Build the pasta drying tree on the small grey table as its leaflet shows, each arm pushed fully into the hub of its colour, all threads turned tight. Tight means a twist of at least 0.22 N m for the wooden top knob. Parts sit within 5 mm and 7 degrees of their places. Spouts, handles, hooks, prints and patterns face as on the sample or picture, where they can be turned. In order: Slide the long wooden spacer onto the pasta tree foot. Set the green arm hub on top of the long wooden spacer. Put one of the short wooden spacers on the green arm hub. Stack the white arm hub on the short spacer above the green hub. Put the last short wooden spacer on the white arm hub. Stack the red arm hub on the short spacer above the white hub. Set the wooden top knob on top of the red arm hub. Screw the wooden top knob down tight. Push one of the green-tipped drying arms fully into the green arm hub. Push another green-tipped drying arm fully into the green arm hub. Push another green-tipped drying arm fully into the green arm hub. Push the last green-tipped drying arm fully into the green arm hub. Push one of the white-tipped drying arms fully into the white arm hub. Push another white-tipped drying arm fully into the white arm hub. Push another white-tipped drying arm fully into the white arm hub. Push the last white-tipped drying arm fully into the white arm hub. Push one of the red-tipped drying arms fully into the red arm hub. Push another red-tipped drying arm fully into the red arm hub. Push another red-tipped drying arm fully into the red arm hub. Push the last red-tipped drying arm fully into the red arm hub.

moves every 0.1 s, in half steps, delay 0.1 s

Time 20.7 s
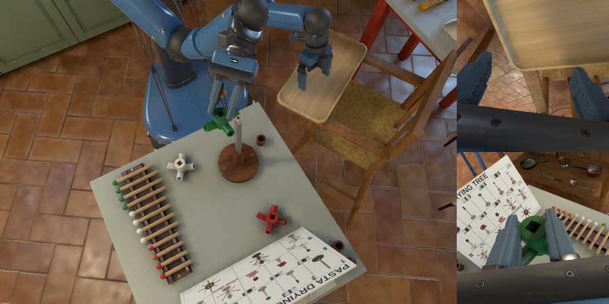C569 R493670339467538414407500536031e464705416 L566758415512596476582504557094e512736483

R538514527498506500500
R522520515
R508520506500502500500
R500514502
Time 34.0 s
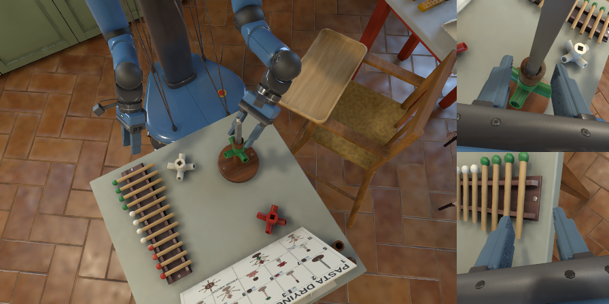C569 R418750351487579440438541567048e400739454 L502721347448562441425500566048e512721450

L507492552498496500500
L488498557496492501500
L463502551494490501500
L442506538495490503518
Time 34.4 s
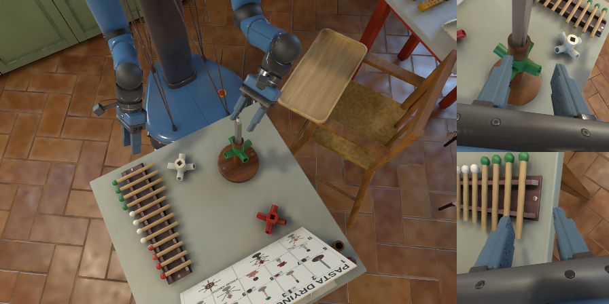C569 R418749352487579440438541567048e400739454 L499720358451560436421501562048e509728460

L426514519495490503500
L415522499495490503500
L412532479495490503500
L411540467495490503500
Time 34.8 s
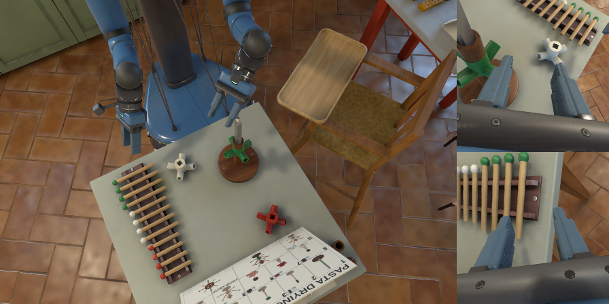C569 R418749352487579440438541567048e400739454 L482725359455556430416501555062e500733468

L415548460495492503500
L420554454495492503500
L428556452495492505500
L439556454495494505500
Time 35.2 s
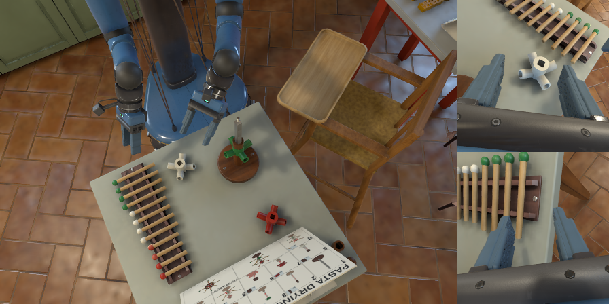C569 R418749352487579440438541567048e400739454 L464737349458552426413500550066e494733468

L453550461497496503500
L465542470498496500500
L480532480
L489520488
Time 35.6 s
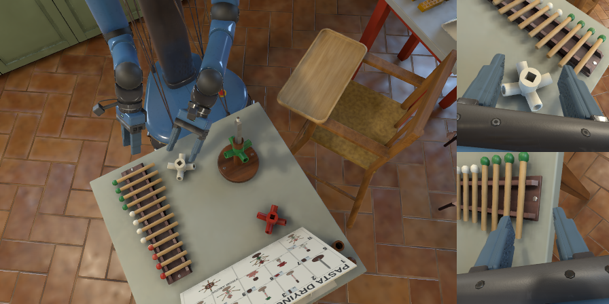C569 R418750351487579440438541567048e400739454 L455746342459550424412500547066e491731465

L497510495
hold
hold
hold
L500510498500500500482
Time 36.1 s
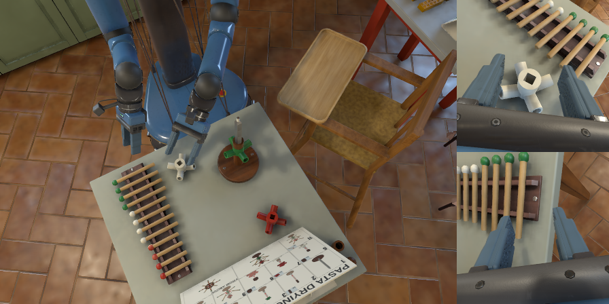C569 R418749352487579440438541567048e400739454 L455748342459550424412500547066e491731465

L497520495
L494526491
L493528489
L496524491
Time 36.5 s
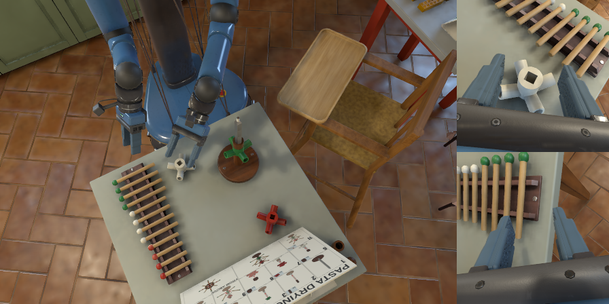C569 R418749352487579440438541567048e400739454 L454752340459550424412500547053e490730463

L497516495500500502479
L499508496
L500504498500500500500
hold
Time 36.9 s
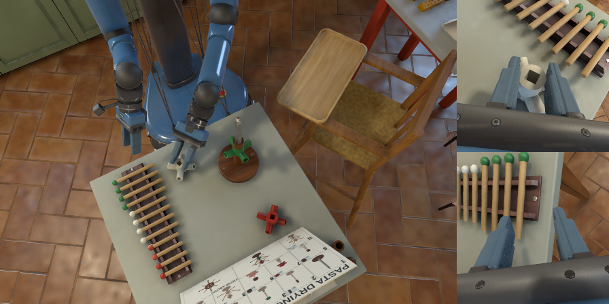C569 R418749352487579440438541567048e400739454 L454755339459550424412499547031e490730463

R500500500
L500502500500500500495
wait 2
L500490502
L500472502
L504446501
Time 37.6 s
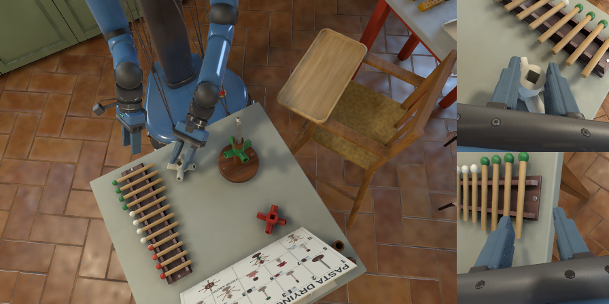C569 R418750352487579440438541567048e400739454 L454754339459550424412500547031e490730463

L509426502500502500500
L517412502500506500500
L523404502500506500500
L525398502500506500500
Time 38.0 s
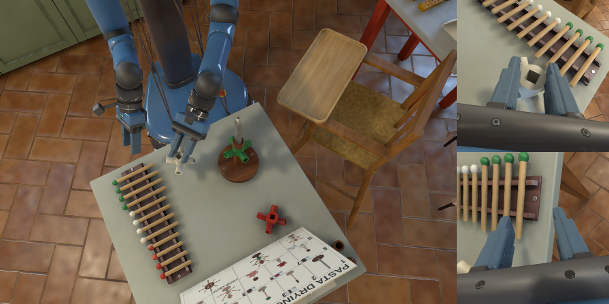C569 R418749352487579440438541567048e400739454 L456737340457550425413500549031e491729460

L526398504500508500500
L528400503500508500500
L528400503500508500500
L530400503500508502500
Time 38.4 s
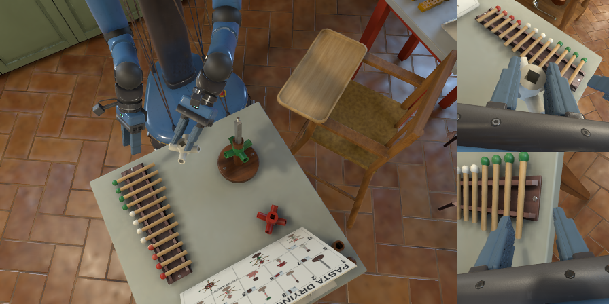C569 R418749352487579440438541567048e400739454 L463712340452550427416500555031e494724451

L532400504500508502500
L534402504500508500500
L538404503500508500500
L542406504500508500500
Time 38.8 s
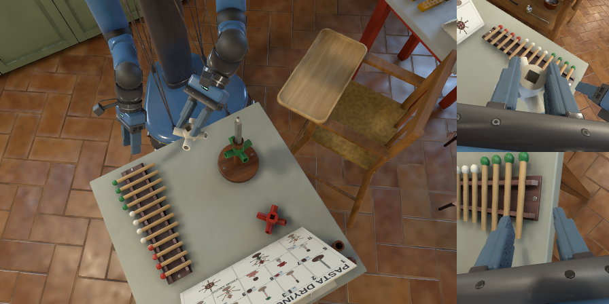C569 R418749352487579440438541567048e400739454 L470693341448550430419499559031e499715440

L549408504500508500500
L559420505500508500500
L567432505498508500500
L571454504498508500500
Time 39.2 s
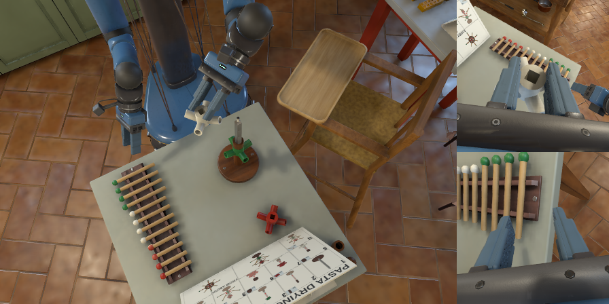C569 R418749352487579440438541567048e400739454 L481674342444550433423500564031e508705431

L571476502500506500500
L560500501500504500500
L546516501500504500500
L527520501
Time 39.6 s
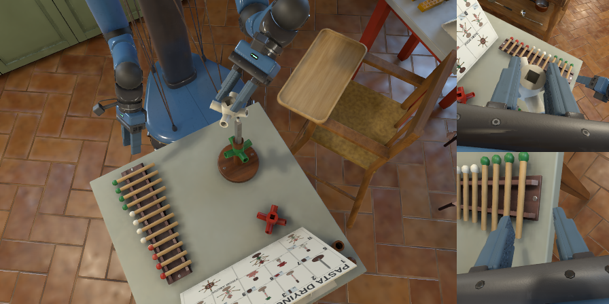C569 R418749352487579440438541567048e400739454 L496671343441549436426500567031e517702431

L511518501
L502512501
L500504500
hold
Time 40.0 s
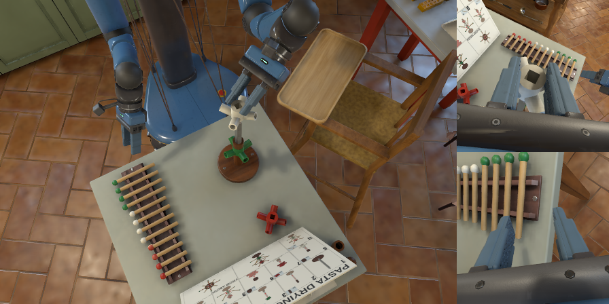C569 R418749352487579440438541567048e400739454 L498674343441549436427500568031e517703432

hold
L500508502
L500516502501498498500
L500522502
L498524500500500500500
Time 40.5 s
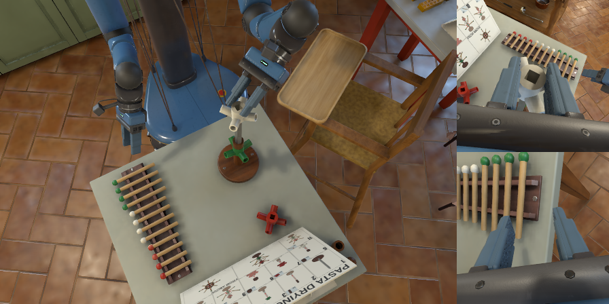C569 R418749352487579440438541567048e400739454 L498676343442550436426500567031e517705433

L500528500
L500530500
L500534500
L500544500
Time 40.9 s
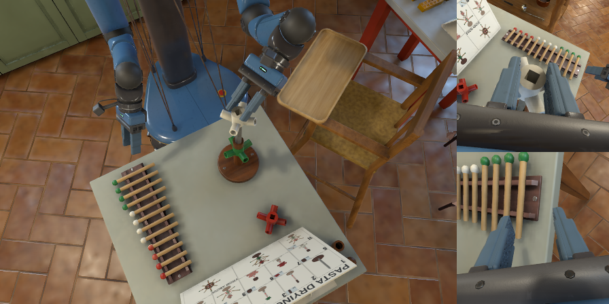C569 R418749352487579440438541567048e400739454 L498683343442550436426500567031e516709436

L500560500
L500574500
L500576500
L500570500
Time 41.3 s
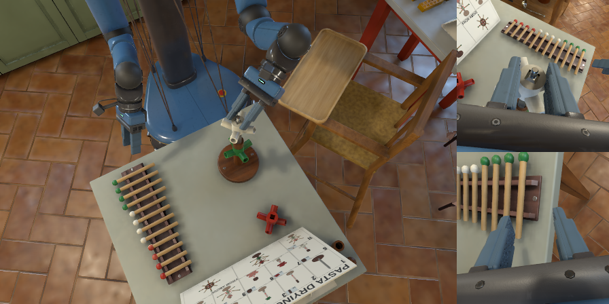C569 R418749352487579440438541567048e400739454 L498697343442550436426500567031e514715443

L500556500
L500542500
L500528500
L500518500
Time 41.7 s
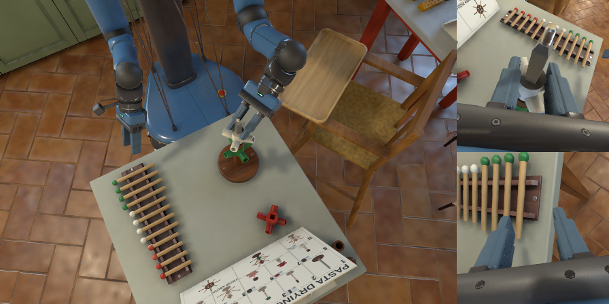C569 R418749352487579440438541567048e400739454 L498709343442550436426500567031e513719447

hold
L500502500
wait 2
L500500500500500500517
hold
L500498500
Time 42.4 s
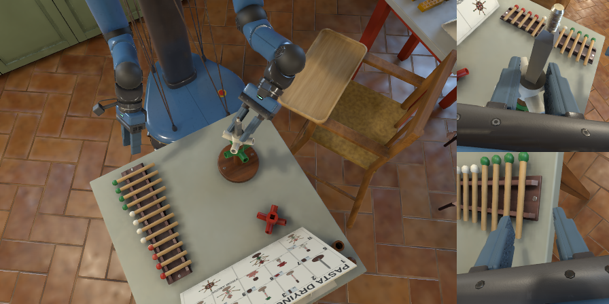C569 R418749352487579440438541567048e400739454 L498710343442550436426500567031e512719447

hold
L500498502
L503498505
L511492512
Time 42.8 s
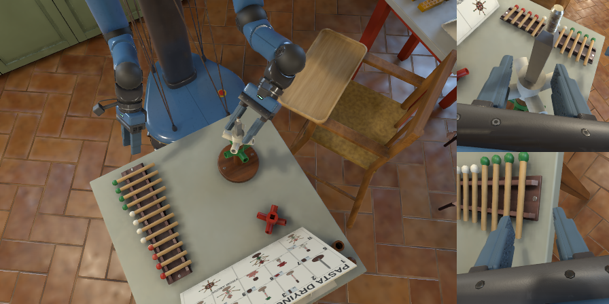C569 R418749352487579440438541567048e400739454 L499710343442550436426500567048e513719447

L520486522
L531480533500498500500
L542480543502496500500
L561488553505488497500
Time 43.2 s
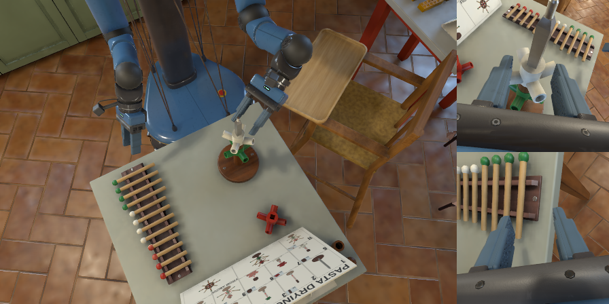C569 R418749352487579440438541567048e400739454 L505706350443550435425500566048e515721450

L577500559509482496500
L587518558511478495500
L592534555511474495518
L593542550509474494500
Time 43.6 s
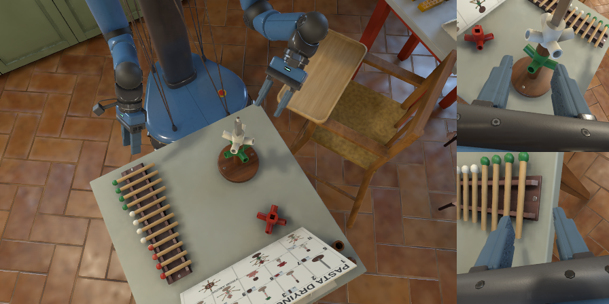C569 R418749352487579440438541567048e400739454 L524710363456557431415498552048e519725459

L591546549507474494500
L591546549505474495500
L591546549505472495500
L591546549503472495500
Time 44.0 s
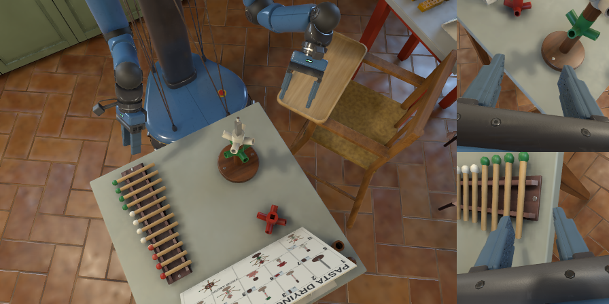C569 R418749352487579440438541567048e400739454 L545720373473562426406500534066e521729469

L593546548501472496500
L593546548501472496500
L591546547499472496500
L588544546499474494500
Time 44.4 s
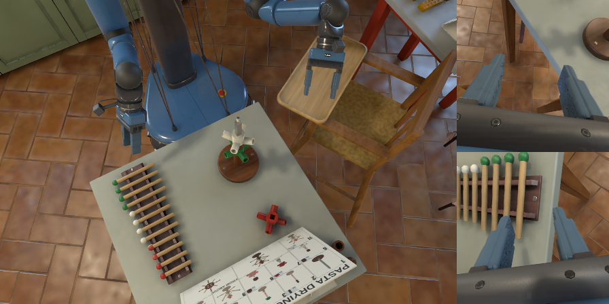C569 R418749352487579440438541567048e400739454 L565730384491562422401503513066e520733478

L581540543497474497500
L567534536497478497500
L553528530497484497500
L538518521498488499500
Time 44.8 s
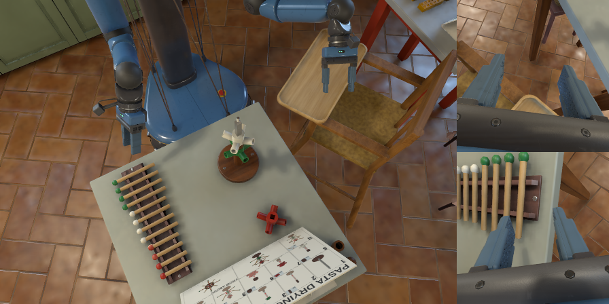C569 R418749352487579440438541567048e400739454 L581738392505560420400505497066e519734484

L524510512498492499500
L512504505
hold
hold
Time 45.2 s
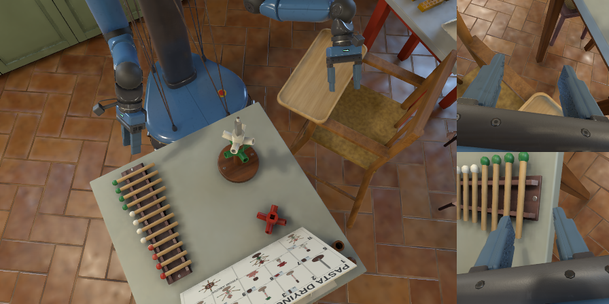C569 R418749352487579440438541567048e400739454 L584739394509559420400506494066e519734485

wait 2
B500501497
B502503489
B504507478
B506511467
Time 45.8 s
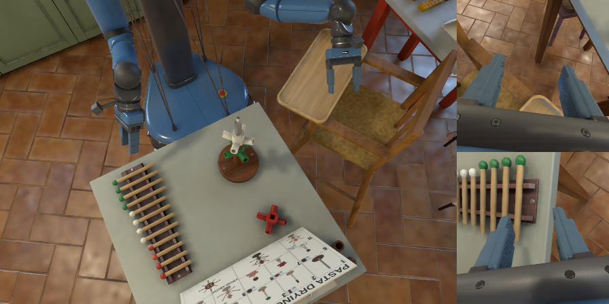C569 R415749352485579440440541569048e400739455 L582739389506559420400506497066e520734482

L502502500 B507514457
B509517447
B511519439
B513521433
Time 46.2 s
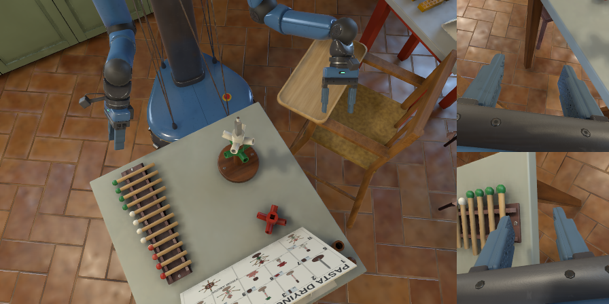C569 R401749358476579443451541577048e403739461 L572739368493559420401506513066e526734469

B513522428
B514523425
B514523423
B514523424
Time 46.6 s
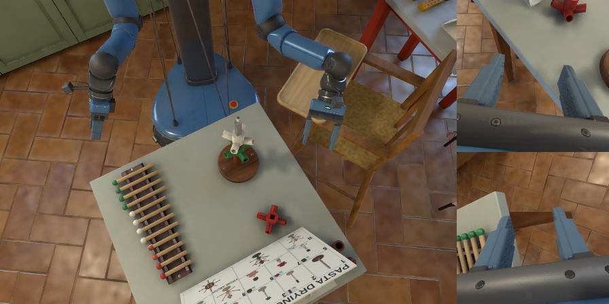C569 R383749369463579450470541586048e408739469 L552739339475559423407506535066e530734449

B513523426
B512522430
B511520436
B510517443
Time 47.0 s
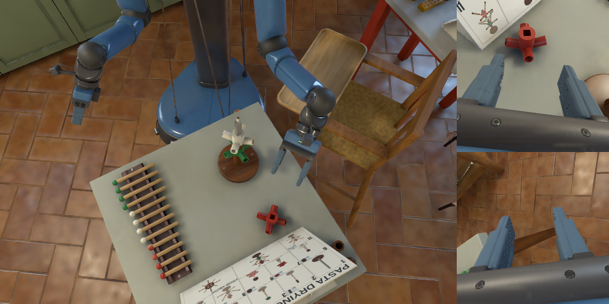C569 R369749383454579459490541591048e415739476 L527740318459559431416506554066e529734430

B509515452
B507512462
B505509473
B502505484
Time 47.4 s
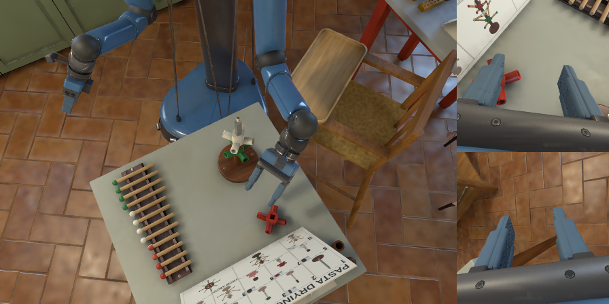C569 R362750392449579465501541591048e419739479 L511740308451559436424506564066e527734419

hold
hold
hold
hold
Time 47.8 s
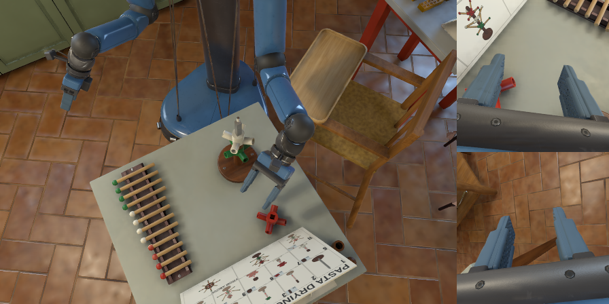C569 R361749393449579466502541591048e420739479 L510739308450559437424506565066e527734418

hold
hold
hold
hold
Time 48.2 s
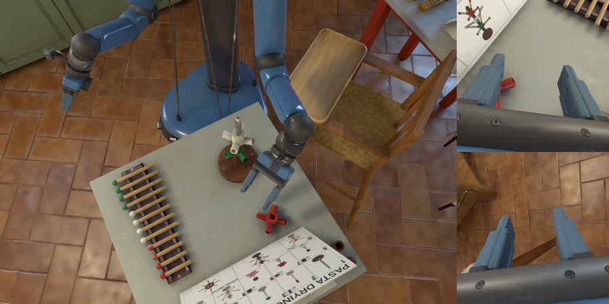C569 R362749393449579466502541591048e420739479 L510739308450559437424506565066e527734418

L512500497500498500500
L529502491498494500500
L550504485496488501500
L569506480497484503500
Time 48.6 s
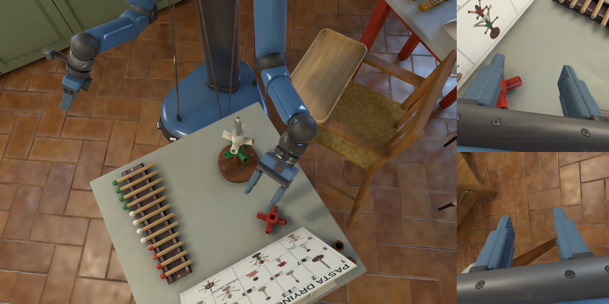C569 R361749393449579466502541591048e420739479 L516740306453558434421506561066e528734418

L584506474495480503500
L594508472493478504500
L598508471493478504500
L599508468491478506500
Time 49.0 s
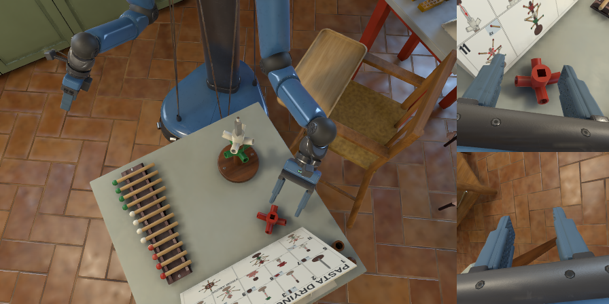C569 R362749393449579466502541591048e420739479 L536742300462554424412506548066e532733416

L597510467491478506500
L597510467491478506500
L595512467489480507500
L589514467489482507500
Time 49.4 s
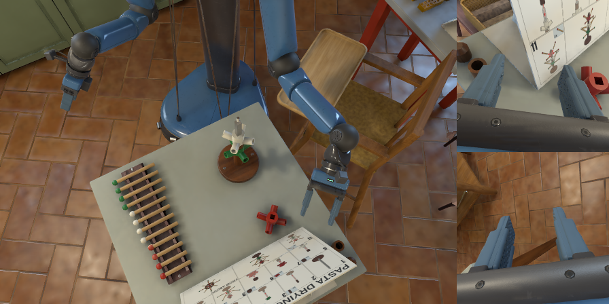C569 R362749393449579466502541591048e420739479 L558744292472546416406504533066e539731412

L572516465489482507500
L554516461491484506500
L533520461493488504500
L515524463495492503500
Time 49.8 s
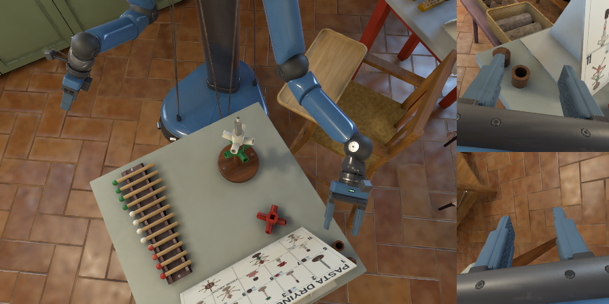C569 R362749393449579466502541591048e420739479 L570748284480539410402501522066e544727407

L502524477
L499516488
L499508496
hold
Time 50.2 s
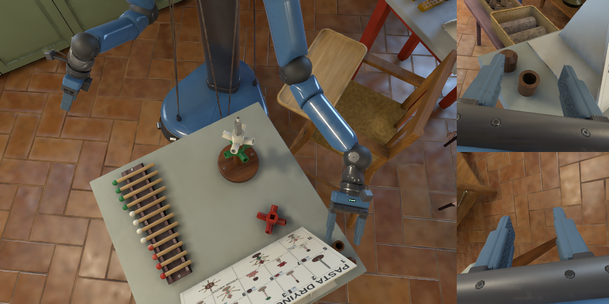C569 R362749393449579466502541591048e420739479 L571752280481538409402500521066e544725404

hold
L497512497500500500482
L496524491
L497534486
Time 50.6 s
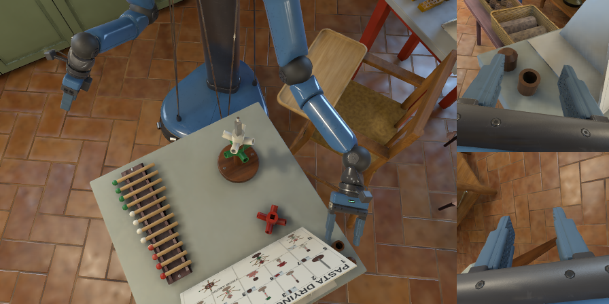C569 R362749393449579466502541591048e420739479 L570755279481538409402500521066e545725403

L498536484498498500500
L497530488
L498520492500500500477
L499510496
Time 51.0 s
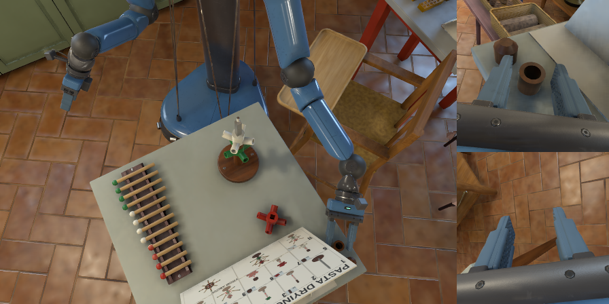C569 R362749393449579466502541591048e420739479 L570761276481537409402500520034e545722399

L500504500
hold
hold
L500488500500500500495
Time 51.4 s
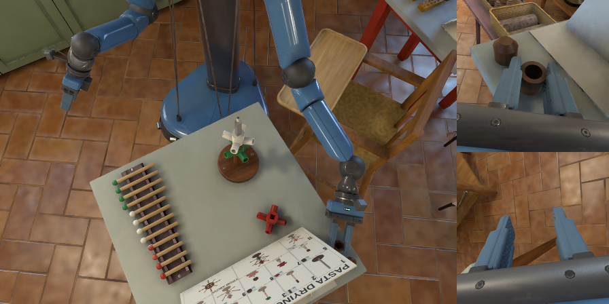C569 R362749393449579466502541591048e420739479 L570762276481537409402500520029e546722399

L499470502
L492446517504504499500
L484430533506510499500
L474422550506516499500
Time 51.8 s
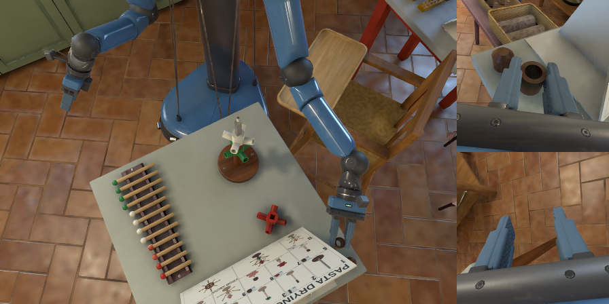C569 R362749393449579466502541591048e420739479 L568751280479539411403500523029e544725403

L463420563505520497500
L451422566507522496500
L444424562508524498500
L436424558506524499500
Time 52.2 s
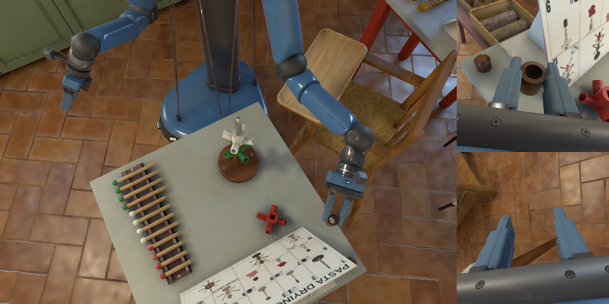C569 R362749393449579466502541591048e420739479 L558734294467544417407501538029e541729410

L432424557504526499500
L430426557504526501500
L430426555502526501500
L430424555500526502500
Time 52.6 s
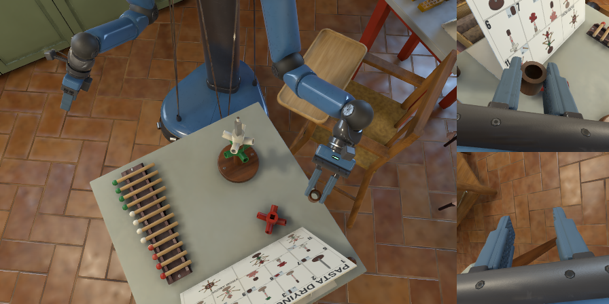C569 R362749393449579466502541591048e420739479 L543718306453547425416501554029e540730411

L430424557500526502500
L430424557500526502500
L428424558499528502500
L429424560497528503500
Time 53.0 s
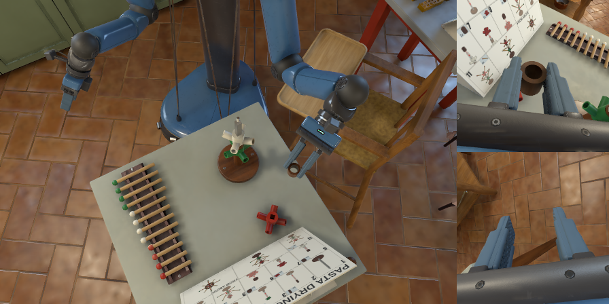C569 R362749393449579466502541591048e420739479 L528702319439546435427500568029e539729409

L429426560497526505500
L426428558496526507500
L424432559496526507500
L428438558496524507500
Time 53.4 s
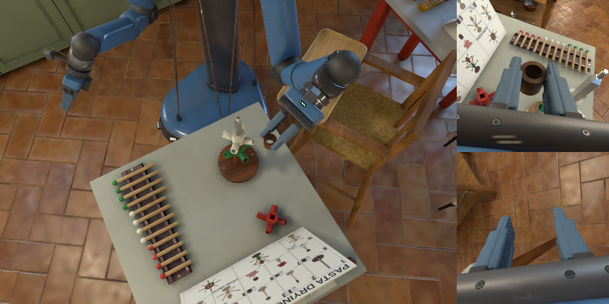C569 R362749393449579466502541591048e420739479 L513686332427542446441499581029e539727405

L431448555495520505500
L442466546495516505500
L453484535495512505500
L471500522497508505500
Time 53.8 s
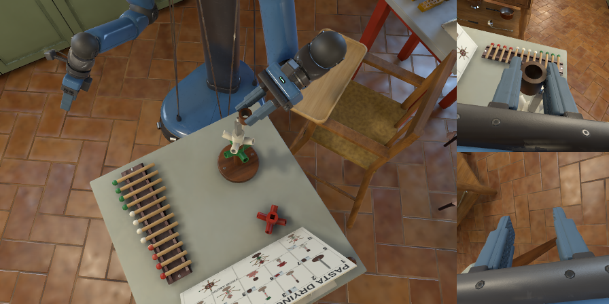C569 R362749393449579466502541591048e420739479 L500679342420538454450500587029e536727404

L486510512499506502500
L497510505
L500504500
hold
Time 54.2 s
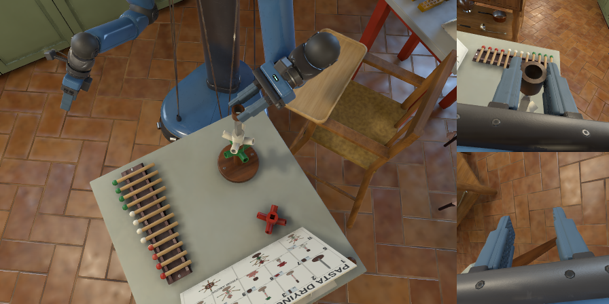C569 R362749393449579466502541591048e420739479 L498680344418537456453500588029e535729406

hold
L500506500
L500516502
L500522502
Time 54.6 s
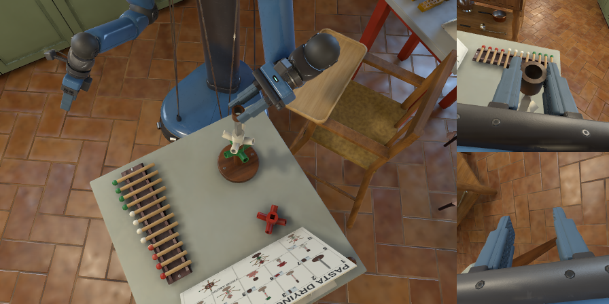C569 R362749393449579466502541591048e420739479 L498682344418537456453500588029e534730408

L500524500
L500526500
L500528500
L500532500
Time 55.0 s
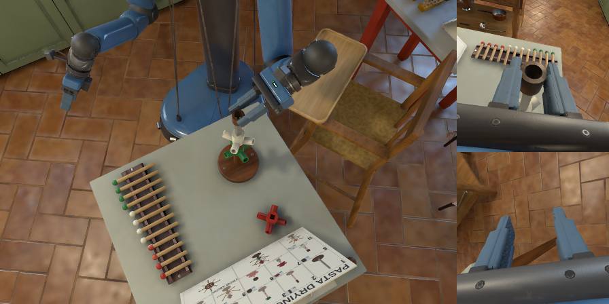C569 R362749393449579466502541591048e420739479 L498688344418537456453500588029e532732413

L500536500
L500546500
L500554500
L500548500
